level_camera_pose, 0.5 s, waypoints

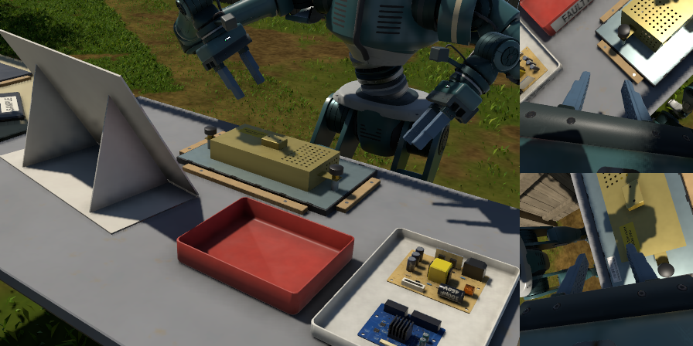R -12 370 1174, 56 82 -15, -62 29 -73, 57. L 298 394 961, -64 74 -20, -3 24 97, 48. Base. Camera 520, 1 44 90, 100 -3 0
R497593544556582485438529427057 L574599490436574480497524597048 B500500500

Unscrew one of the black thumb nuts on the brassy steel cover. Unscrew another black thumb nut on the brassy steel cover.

R482601538515599496412511454041 L548604490481598495534511593041
